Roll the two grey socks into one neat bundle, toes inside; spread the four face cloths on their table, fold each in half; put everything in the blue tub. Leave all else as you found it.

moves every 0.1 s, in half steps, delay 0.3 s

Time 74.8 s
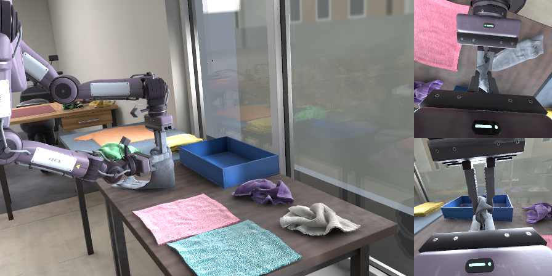C514 R457602599578500563563500422006e362558505 L453598595500600500438500578014e376538604

L497492500500500500513e510490507
L497492500e508494503
L496492499e504496501
hold
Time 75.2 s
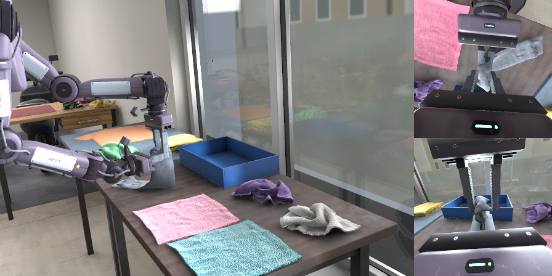C514 R457602599578500563563500422006e362558505 L453597595500600500437500578035e376537604

hold
hold
hold
hold
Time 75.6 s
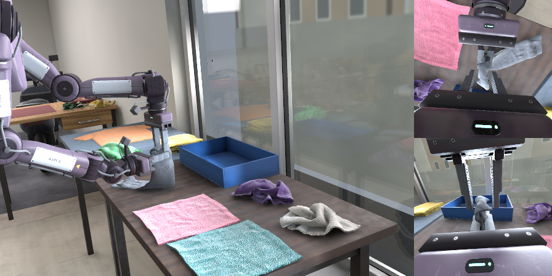C514 R457602599578500563563500422006e362558505 L453596596500600499437501578038e377537604

L496496499
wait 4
L513488507502500497500e503498507
L527480517505500494503e503494512
L532478521506500492500e505494516
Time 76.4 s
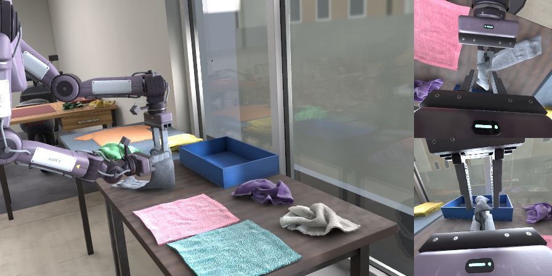C514 R457602599578500563563500422006e362558505 L453596596500600500437500578038e377537604

L528480520506500492500e504494515
L520484520507500493500
L515488516506500492504
L509490514506500492500
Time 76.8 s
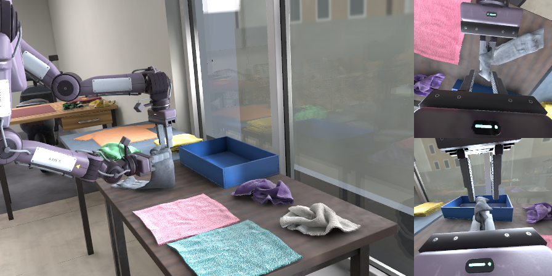C514 R457602599578500563563500422006e362558505 L458593598504600502437501578038e378536605

L502492514506500492500
L490498517502496497500
L478500526497492500500
L469502539497492500500e474526496
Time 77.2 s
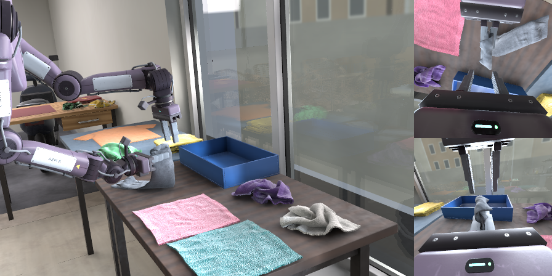C514 R457602599578500563563500422006e362558505 L463591602509599507437500578042e377536608

L461504551497492500500e464536491
L452506559496490502500e463532493
L450506562496490502500e465528494
L449510560496492502500e466524495
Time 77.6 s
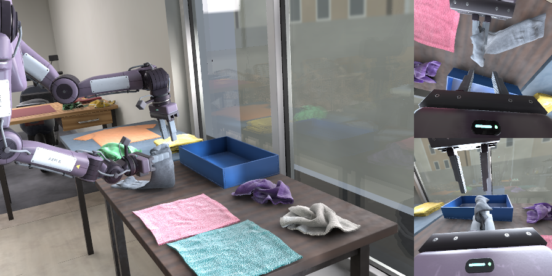C514 R457602599578500563563500422006e362558505 L459591609510599507434501575042e373540608

L450510555497492500500e466522495
L454510543497490500500
L459512532496490502500
L466512520498492503500
